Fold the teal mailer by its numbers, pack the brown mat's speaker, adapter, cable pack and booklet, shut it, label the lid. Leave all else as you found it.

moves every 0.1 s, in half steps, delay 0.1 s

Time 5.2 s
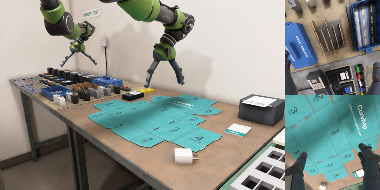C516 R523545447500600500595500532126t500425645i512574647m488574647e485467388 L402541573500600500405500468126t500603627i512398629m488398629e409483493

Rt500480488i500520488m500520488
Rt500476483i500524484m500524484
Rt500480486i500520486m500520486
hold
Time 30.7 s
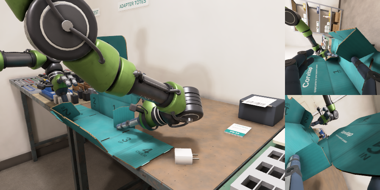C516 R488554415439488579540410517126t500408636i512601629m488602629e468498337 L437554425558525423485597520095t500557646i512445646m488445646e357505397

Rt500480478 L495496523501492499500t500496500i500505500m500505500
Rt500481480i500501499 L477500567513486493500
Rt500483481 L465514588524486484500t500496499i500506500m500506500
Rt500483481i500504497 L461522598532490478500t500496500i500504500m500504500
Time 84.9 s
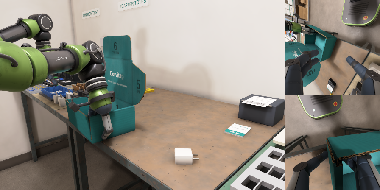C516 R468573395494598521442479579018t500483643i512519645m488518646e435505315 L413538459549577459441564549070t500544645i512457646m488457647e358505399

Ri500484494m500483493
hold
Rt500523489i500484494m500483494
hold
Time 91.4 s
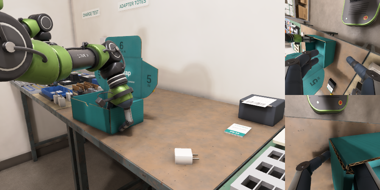C516 R480573407489598518426480564003t500489642i512509645m488509645e441505329 L413538459549577459441564549070t500544645i512457646m488457647e358505399

B509499498
B520497495
Ri500482491m500482491 B530496492
B539495490
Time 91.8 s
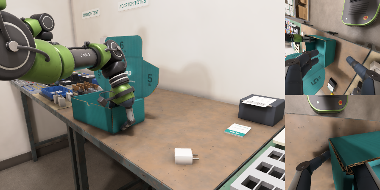C516 R486573410490598519427480565003t500489642i512509645m488509645e446505333 L420538463549577458442564550070t500544645i512457646m488457647e364505404

B547494488
L504502501500500500500 B552492487
B555492486
R500498497 L500498497 B556492486
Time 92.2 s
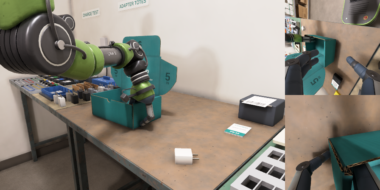C516 R503573419490598519429480567003t500489642i512509645m488509645e462505344 L439538474547577456443564551070t500544645i512457646m488457647e384505418

B556492486
B553492486
B548493487
B541494489
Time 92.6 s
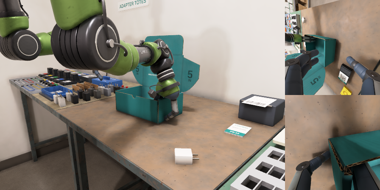C516 R527573430490598519432479570003t500489642i512509645m488509645e480505355 L466538488545577454446564554070t500544645i512457646m488457647e404505432

B534496492
B525497494
Rt500519490m500481490 B514498496
hold
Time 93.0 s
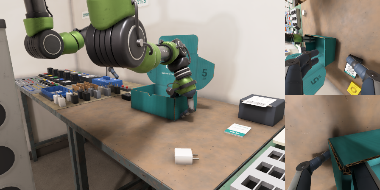C516 R537573434491598519433479572003t500489642i512509644m488509645e489505360 L477538493544577454447564555070t500544645i512457646m488457647e415505439

R496496496501502499500
hold
hold
hold
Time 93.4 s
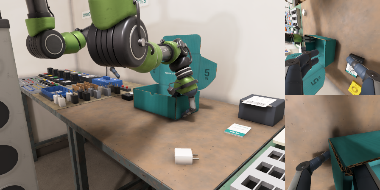C516 R537573433492598520434480572003t500489642i512509645m488509645e489505360 L476538492545577454447564555070t500544645i512457646m488457647e415505439

hold
hold
hold
hold
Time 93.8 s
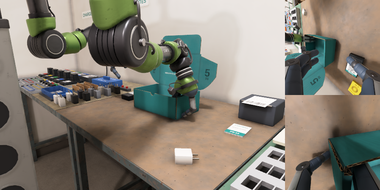C516 R538573434491598520434480572003t500489642i512509645m488509645e489505360 L477538493544577454447564555070t500544645i512457646m488457647e415505439

Rt500512495i500489495m500488494
Rt500502499i500498499m500498499
Rt500499500i500501500m500501500
Rt500498500i500502500m500502500
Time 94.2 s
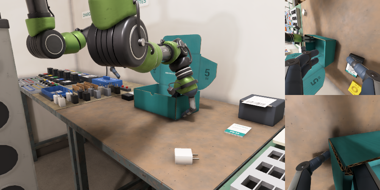C516 R537573433492598520434480572005t500488643i512510645m488510645e489505360 L477538493545577454447564555070t500544645i512457646m488457647e415505439

Rt500497500i500503500m500503500
Rt500494500i500508500m500508500
Rt500491502i500509501m500509501
Ri500508501m500508501
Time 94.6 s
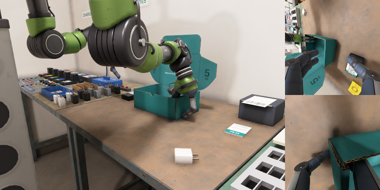C516 R537573434492598520434479572015t500483643i512515645m488515645e489505360 L477538493544577454447564555070t500544645i512457646m488457647e415505439

Rt500496502i500505501
Ri500503501
hold
Rm500501500
hold
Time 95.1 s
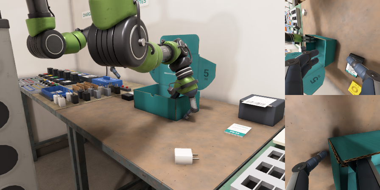C516 R537573434492598520434479572027t500477645i512521647m488522646e489505360 L477538493545577454447564555070t500544645i512457646m488457647e415505439

Rt500499500
R500484497
R500448497
R501412499
R499384499
R501384504504500507500
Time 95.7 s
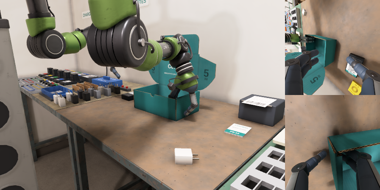C516 R538565434492598520434480572028t500477645i512521647m488522646e489505359 L477538493544577454447564555070t500544645i512457646m488457647e415505439

R510404518517498522500
R519430532529496536500
R528448543539494546500
R529464545543492550500
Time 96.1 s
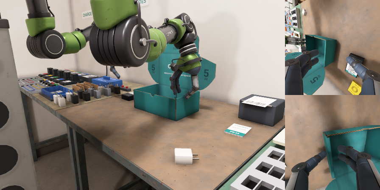C516 R539550438477592531437462568028t500476645i512521647m488522646e492504362 L477538493545577454447564555070t500544645i512457646m488457647e415505439

R530484540546492553500
R523502531540494547500
R515516520529496533500
R506522511
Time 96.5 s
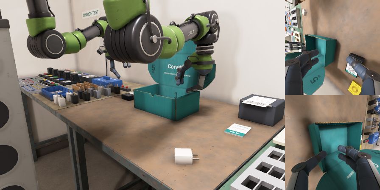C516 R543548444456576547447436555028t500476645i512521647m488522646e499503366 L477538493544577454447564555070t500544645i512457646m488457647e415505439

R499528504
R497528503
Rt500496502
Rt500493503
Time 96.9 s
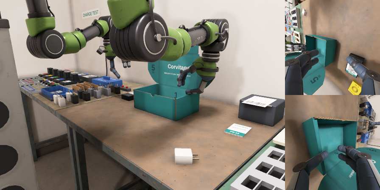C516 R543551445452572550450430552021t500484643i512521647m488522646e500503366 L477538492545577454447564555070t500544645i512457646m488457647e415505439

Rt500490504
Rt500487504
Rt500485505
R493504502t500483505
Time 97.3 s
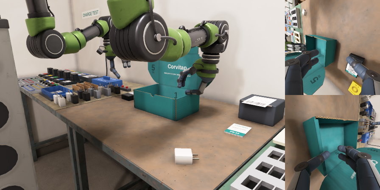C516 R543552445452572550450431552019t500485643i512521647m488522646e500503366 L477538492545577454447564555070t500544645i512457646m488457647e415505439

R489492506t500482505
R486478509t500481505
R485460510t500482504
R486454509t500485502
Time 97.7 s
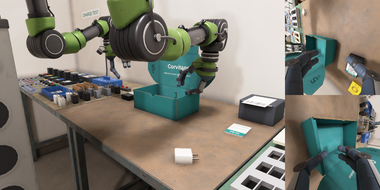C516 R542549446452572550450431552029t500475646i512521647m488522646e499503366 L477538493544577454447564555070t500544645i512457646m488457647e415505439

R489462506 L499498499
Rt500506498
Rt500511498
Rt500512498
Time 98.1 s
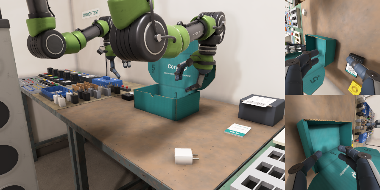C516 R541544447452572550450431552037t500467647i512521647m488522646e499503366 L477538493545577454447564555070t500544645i512457646m488457647e415505439

hold
hold
R523482467500510500500t500494500i500508500m500508500 L513506524513500507500
R548468435501520499500t500485500i500516500m500516500 L529514548526500516500
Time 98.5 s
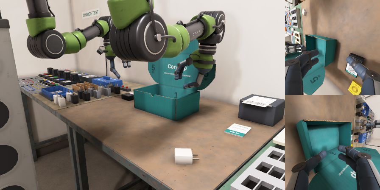C516 R541544447452572550450430552028t500476646i512522647m488522646e499503366 L477538493544577454447564555070t500544645i512457646m488457647e415505439

R569460408503534500500t500480500i500520500m500520500 L542520569546500527500
R579466398501544501500 L550524575560500536500t500504500i500496500m500496500
R586484397501552501500i500509500 L548534571570500543500
R591506399501552501500 L544546561574500544500t500503500
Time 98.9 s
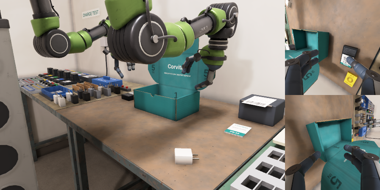C516 R552539434461571559460430559066t500458646i512540647m488541646e498504360 L483542504532591473439542567073t500546645i512456646m488455647e421505444

R596524403501546501500 L532564542566500538500
R593532412500534500500 L519574524550502529500
R567526437500522500500 L509562511531502516500
R539514462
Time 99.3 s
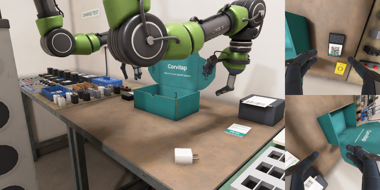C516 R566542420475570567476429566069t500456646i512542647m488542646e499504358 L487552511513599504434505575077t500548645i512454646m488453647e423504443

L499516501509500503500
hold
hold
L499500499500500500500
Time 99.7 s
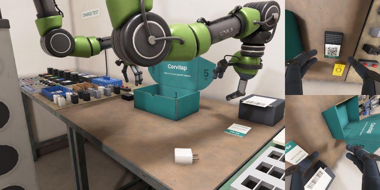C516 R570543417478571567478429567069t500456646i512542647m488542646e500504357 L488555512511599509435500576077t500548645i512454646m488453647e423504442

L499504499
L500526497
L499554496500502500500
L497576494
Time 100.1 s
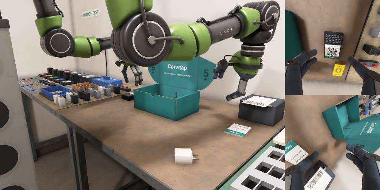C516 R570543417478571567478429567069t500456646i512542647m488542646e500504357 L488557511511599509435500576077t500548645i512454646m488453647e423504442

L496584493500504500500
L496574496
L497558497
L497536497
